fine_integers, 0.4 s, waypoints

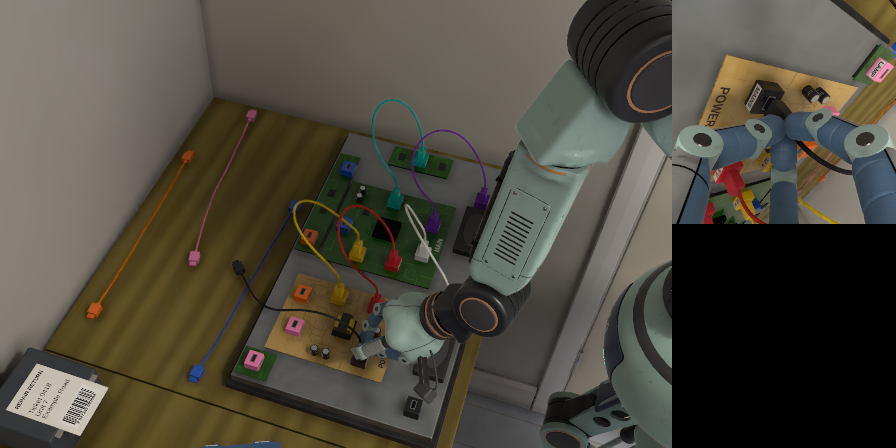R 426 172 904, 60 -4 -80, 80 -3 61, 1, tips 0 -7 145, 9 4 145, -7 4 146. Base. Camera 275 781 1907, 20 -62 -76, -95 -32 0
42634,17176,90420,18782,17977,5928,56,0,-734,14512,872,388,14540,-696,384,14559,0,0,0

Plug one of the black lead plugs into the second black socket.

42382,17189,89687,18783,18002,5911,0,0,-452,14366,326,240,14232,-127,106,14253,0,-2,1
